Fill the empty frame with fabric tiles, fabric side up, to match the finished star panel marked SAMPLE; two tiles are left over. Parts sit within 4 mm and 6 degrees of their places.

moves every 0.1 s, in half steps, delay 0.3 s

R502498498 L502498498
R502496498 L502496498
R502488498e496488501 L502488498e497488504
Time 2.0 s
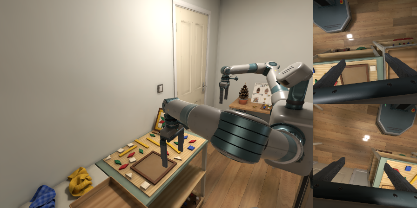C519 R642611570500600500436500423128e727544559 L512623403500600500437500423128e543546324

R502474498e496476501 L502474498e497474504
R502460498e496462501 L502460498e497460504
R502450498e496452499 L502450498e499450504
R502440498e496444497 L502438498e501444504
R502438500e496444497 L502436500e499444504
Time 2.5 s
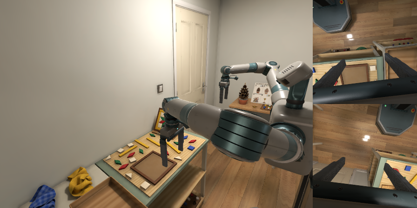C519 R642609569500600499436500423128e727541559 L512620403500600500437500423128e543543323

R502440498e496446499 L502440500e499446504
R502446498e496448501 L502446498e497448504
R500446498e496446501 L500448498e497446504
R500446498e496446501 L500446498e497444504
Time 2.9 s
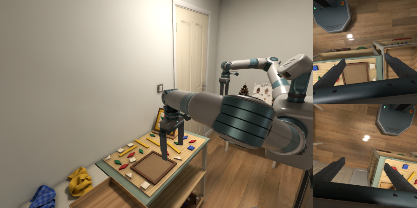C519 R642600570500600500436500423128e727534559 L512612403500600500437500423128e543536324

R502444498e496444501 L502444498e499444504
R502444498e496444499 L502444498e499444504
R502446498e496446501 L502446498e499446504
R502446498e496448501 L502446498e497446504
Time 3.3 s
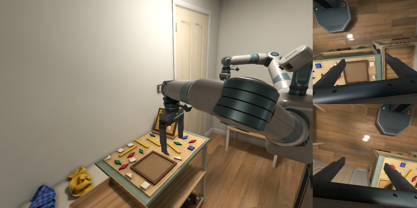C519 R642590569500600499436500423128e727523559 L512601403500600500437500423128e543525324

R502446500e496448501 L502446498e497446504
R502446500e496446501 L502446498e497446504
R502446498e496446501 L502446498e497446504
R502446498e496446501 L502444498e497444504
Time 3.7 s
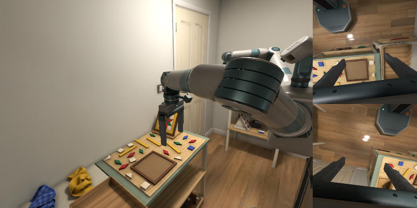C519 R642582569500600499436500423128e727516559 L512593403500600500437500423128e543518324

R502444498e496444501 L502444498e497444504
R502444498e496444501 L502444498e497444504
R502446498e496444501 L502446498e497444504
R502454498e497448504 L502454498e495446505
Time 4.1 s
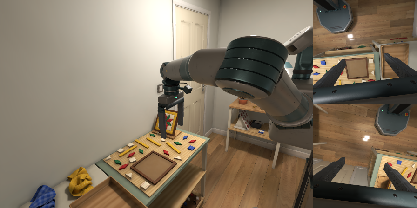C519 R642573570500600499436500423128e727507559 L512584403500600500437500423128e543509323

R502466498e497458504 L502464498e495456505
R502478498 L502478498
hold
hold
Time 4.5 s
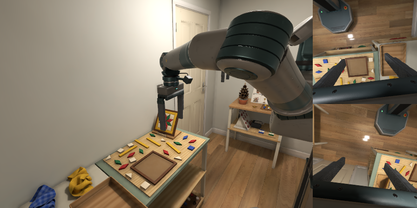C519 R642564570500600499436500423128e727497559 L512575403500600500437500423128e543500323

hold
hold
hold
B501501499
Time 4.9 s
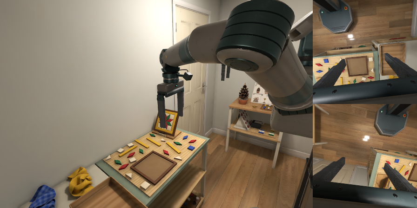C519 R642561570500600499436500423128e727494559 L512573403500600500437500423128e543497323

B506505492
B514513479
B524521464
B534528452
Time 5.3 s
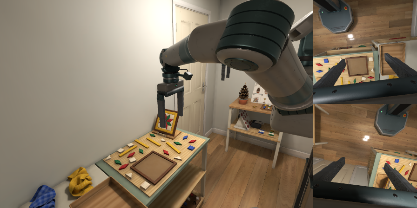C519 R643561570500600500436500423128e727494559 L512573403500600500436500423128e543497323

B541533443
B546537437
B548539433
B549539432
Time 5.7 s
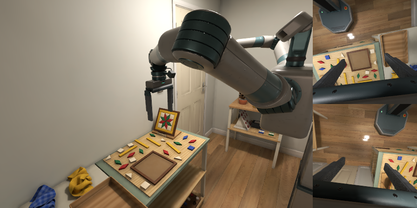C519 R647561572500600500427500431128e728494553 L497573422500600500428500431128e521497337

B547537434
B542534440
L506496499 B535529449
B527523460
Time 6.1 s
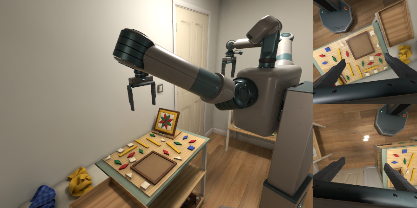C519 R651561575500600499415500447128e728494540 L474573459500600500415500447128e483497370

B518516473
B509508487
hold
hold
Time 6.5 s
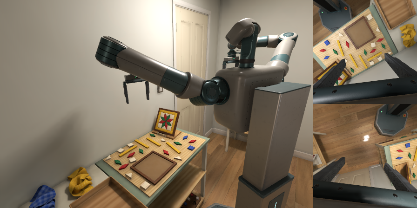C519 R656561578500600499408500460128e728495530 L464573488500600500409500460128e458497400

hold
hold
hold
hold
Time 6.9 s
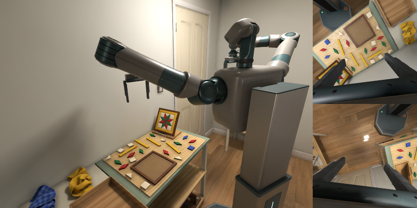C519 R657561577500600500408500461128e727495528 L465572489500600500408500461128e455497405

hold
hold
hold
hold
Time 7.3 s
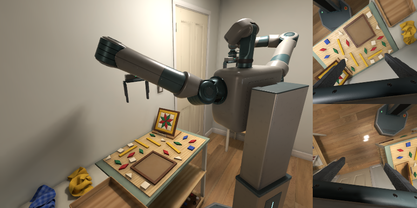C519 R656561578500600499408500461128e727494529 L464573490500600500408500461128e455497406

hold
hold
hold
L501498496
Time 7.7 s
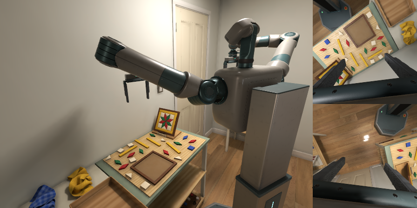C519 R657561577500600499408500461128e727494529 L464573490500600500408500461128e455497405

L497498493500498500500
L491500492502496500500
L484504489502492498500
L476508486504490499500e497512483
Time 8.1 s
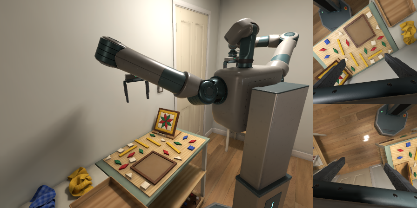C519 R657561577500600499408500461128e727494529 L464573490500600500408500461128e455497405

L468510483505486497500e498512477
L463512480505484497500e497516471
L459516475505482495500e495524469
L456522473507480495500e494530463
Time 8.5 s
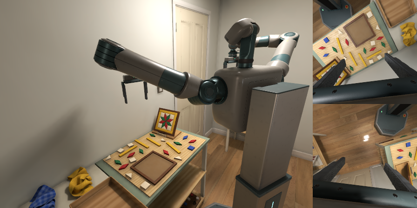C519 R657561577500600499408500461128e727494529 L461574488501600501410501457128e454499403

L452528470507478495500e492536460
L449534467507476493500e493540458
L447542465508474491500e491550458
L447550465508472491500e491556458
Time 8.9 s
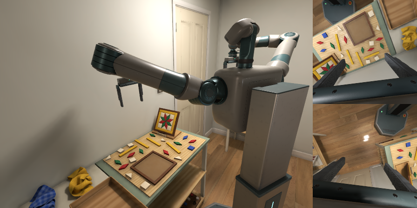C519 R657561577500600499408500461128e727495529 L454577484504600505415506447128e453503397

L451558466508472489500e490562460
L454566468506472489500e490568464
L458576471506474487500e488574472
L463586476506474487500e490576474
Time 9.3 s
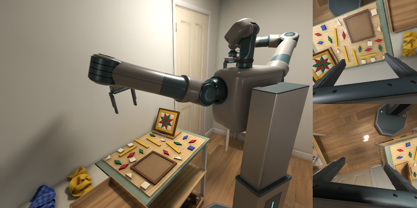C519 R657561577500600499408500461128e727494529 L443586478509599512427514434128e451514386

L471594481505476485500e489584482
L480602489505478485500e487594492
L490608496503480484500e488596496
L501614508503482484500e487600508
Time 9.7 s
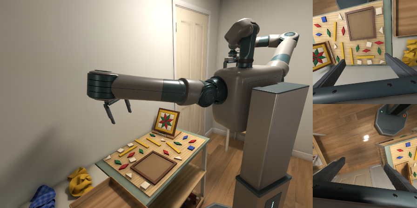C519 R657561577500600499408500461128e727494529 L437598475514598517438522425128e450524382

L511616518501484484500
L520618529500488486500e487606530
L528618539498490486500e489604541
L537614548498494488500e489594555
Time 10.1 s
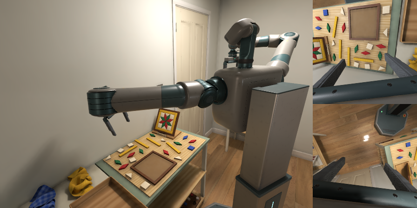C519 R657561577500600499408500461128e727494529 L435617475522595520450529419128e448539381

L543610558496498489500e489584567
L550602565495500491500e492580576
L554596569495504493500e492568586
L555588574494506497500e496560588
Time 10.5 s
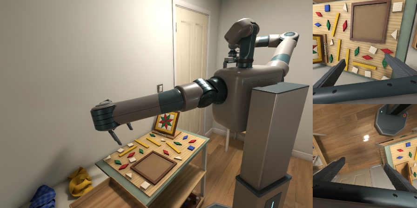C519 R657561577500600499408500461128e727494529 L440640483531593520458533416128e446560390

L555580576494508499500e497550595
L552570577493510503500e498538599
L548562577495510505500e500528601
L545552574494512509500e504522604
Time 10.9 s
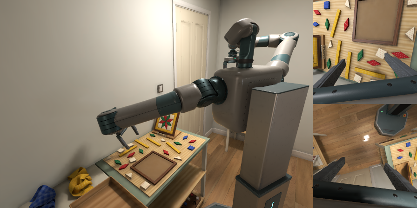C519 R657561577500600499408500461128e727494529 L448654494534592517457531416128e445569400

L539544571494514511500e505512604
L532536568494514513500e506500602
L524528567494514515500e508492601
L516520563495514517500e509484595
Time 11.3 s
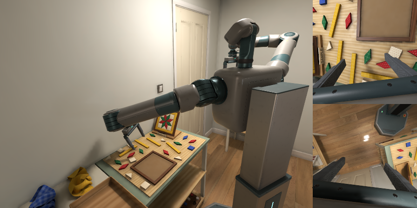C519 R657561577500600499408500461128e727494529 L456665507533594511450527418128e445574417

L511512560495514517500e512482589
L501506555497512520500e513478585
L496500550497512520500e514474579
L492496547497510520500e515472573
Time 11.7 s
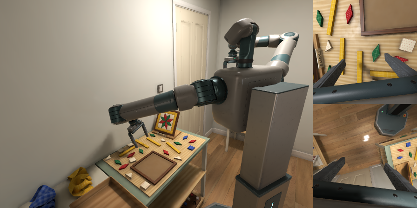C519 R657561577500600499408500461128e727494529 L460671519525597505441519421128e446574434

L489492543499510520500e514472567
L486488538499508518500e514474563
L484486534499508516500e513472555
L483486530500508514500e513476547
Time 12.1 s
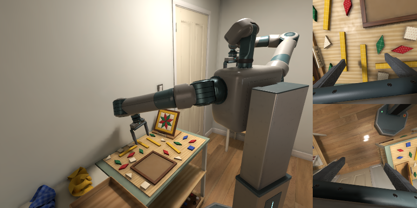C519 R657561577500600499408500461128e727494528 L459671529513599501434510426128e448568450

L486488524500506514500e512480540
L487488518500504512500e509484530
L490488515499504508500e510486528
L492492509499502506500
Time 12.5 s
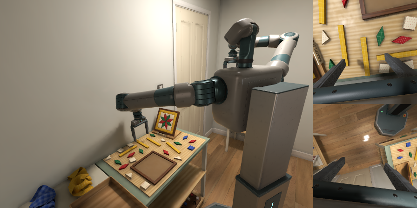C519 R657561577500600499408500461128e727494528 L457669534505600500430504429128e450564456

hold
L500498500
hold
hold
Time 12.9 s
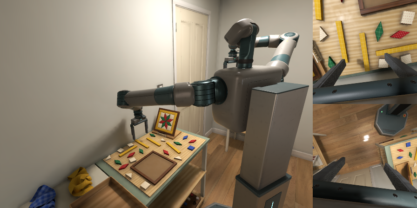C519 R657561577500600499408500461128e727495528 L455668536500600500429500430128e451562460

hold
hold
L503496496
hold
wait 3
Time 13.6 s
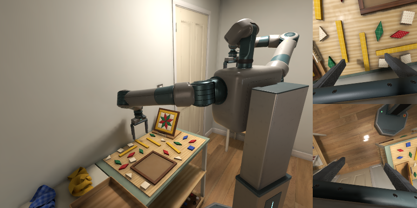C519 R657561577500600499408500461128e727495528 L455668536500600500429500430128e451561460

L500518498500500500460
L500542498500500500460
L500564498500500500460
L500572498500500500460
L498560498502500500460
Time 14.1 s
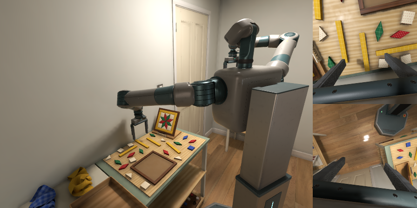C519 R657561577500600499408500461128e727495528 L455669536500600500429500430113e451562460

L501544496502500500476
L501522496
hold
hold
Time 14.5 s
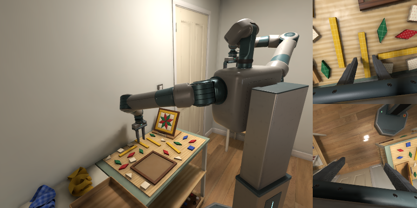C519 R657561577500600499408500461128e727495528 L455681536500600500429500430035e454569463

hold
L500512500
L500522500e512512516
L500524500
L500514500
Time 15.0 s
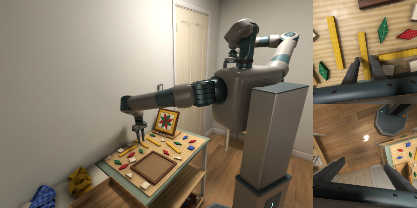C519 R657561577500600499408500461128e727495528 L455683536500600500429500430035e454570463

L500506500
hold
hold
L500498498500502502465
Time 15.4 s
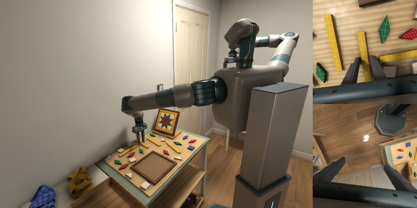C519 R657561577500600499408500461128e727494528 L455686536500600500429500430035e455572465

hold
L500498498500500500500
hold
L501496496
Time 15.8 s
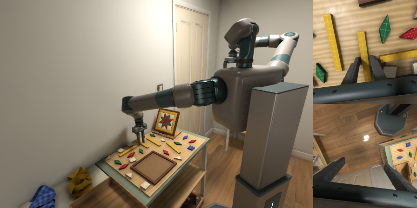C519 R657561577500600499408500461128e727494528 L455687536500600500429500430022e456572465

L501482496500500500500
L505464495
L520444475
L540434452500498500500
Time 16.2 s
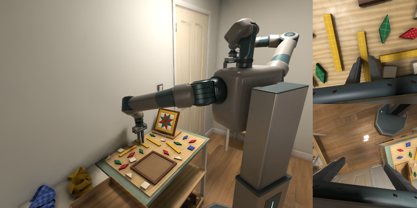C519 R657561577500600499408500461128e727494528 L455687536500600500429500430022e456572465

L561442421e464452435
L577456401500496498500e466462432
L585474388498496498500
L589486385498496498500
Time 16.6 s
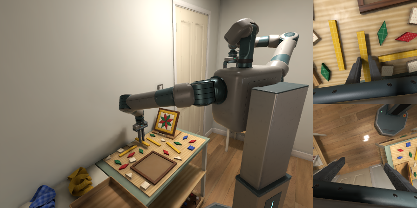C519 R657561578500600499408500461128e727494528 L458679533499600500429500430022e452567460

L591494385498496498500
L591500385498496498500e487502445
L591504385498496500500e490506452
L589508387498496500500e493510458
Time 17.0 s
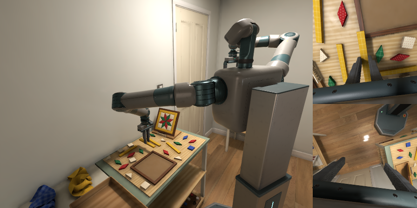C519 R657561577500600499408500461128e727495528 L471673516499600501430500428022e446562447

L581518398
L569528414498496498500
L548534441
L526532466
